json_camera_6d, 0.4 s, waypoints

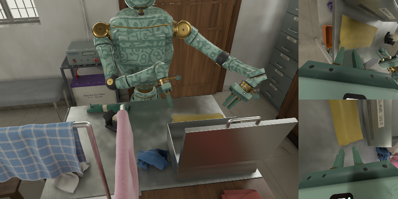R 118 32 1133, 27 96 -2, 4 -3 -100, 25. L 420 33 1104, -58 72 38, -81 -48 -33, 25. Base. Camera 769, -3 -81 -59
{"right": {"position": [0.118, 0.032, 1.133], "rotation": [0.961, -0.272, 0.049, 0.042, -0.029, -0.999], "gripper": 0.025}, "left": {"position": [0.420, 0.033, 1.104], "rotation": [0.060, 0.498, -0.865, -0.813, -0.478, -0.331], "gripper": 0.025}, "base": [0.000, 0.000, 0.000]}

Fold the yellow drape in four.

{"right": {"position": [0.114, 0.024, 1.128], "rotation": [0.959, -0.280, 0.041, 0.045, 0.008, -0.999], "gripper": 0.025}, "left": {"position": [0.420, 0.024, 1.098], "rotation": [0.049, 0.506, -0.861, -0.839, -0.448, -0.310], "gripper": 0.025}, "base": [0.000, 0.000, 0.000]}
